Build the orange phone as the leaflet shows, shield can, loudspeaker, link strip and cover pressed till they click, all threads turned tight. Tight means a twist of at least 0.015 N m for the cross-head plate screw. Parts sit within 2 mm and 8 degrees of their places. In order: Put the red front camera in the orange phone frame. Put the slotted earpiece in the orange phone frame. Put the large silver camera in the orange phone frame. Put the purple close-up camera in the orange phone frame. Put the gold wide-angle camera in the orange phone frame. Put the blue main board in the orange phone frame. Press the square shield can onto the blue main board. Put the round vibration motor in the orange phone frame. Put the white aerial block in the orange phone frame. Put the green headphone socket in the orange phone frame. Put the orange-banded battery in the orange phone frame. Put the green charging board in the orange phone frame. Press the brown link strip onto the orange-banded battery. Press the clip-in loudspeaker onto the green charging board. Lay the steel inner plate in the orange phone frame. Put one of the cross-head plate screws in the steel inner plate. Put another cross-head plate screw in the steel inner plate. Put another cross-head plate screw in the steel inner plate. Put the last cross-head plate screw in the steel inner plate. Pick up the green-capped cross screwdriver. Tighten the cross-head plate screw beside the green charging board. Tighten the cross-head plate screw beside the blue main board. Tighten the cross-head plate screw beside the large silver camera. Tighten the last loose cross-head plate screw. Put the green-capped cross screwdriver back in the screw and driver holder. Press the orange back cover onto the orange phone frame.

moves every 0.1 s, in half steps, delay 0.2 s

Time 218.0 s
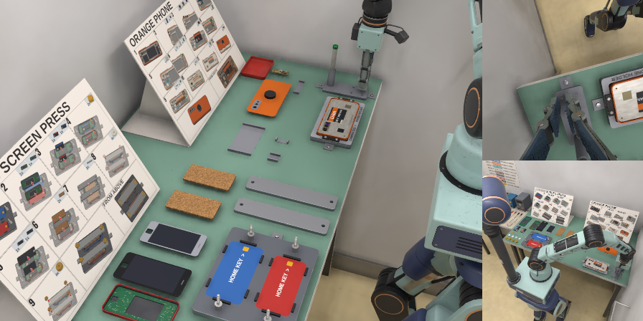C539 R589720605499600501465501406012e620595543

R500506500
hold
hold
hold
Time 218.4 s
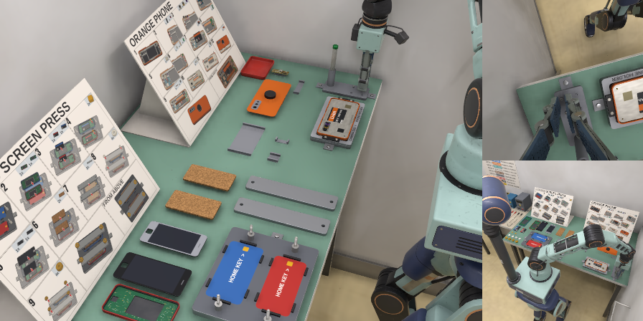C539 R589721605499600501465501406012e620595543

R500500500500500500506
hold
hold
hold
R500502500
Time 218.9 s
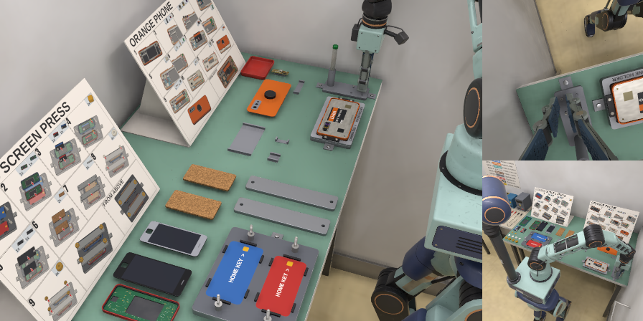C539 R589721605499600501465501406018e620595543

R500504500
R500506500
hold
hold
R500500500
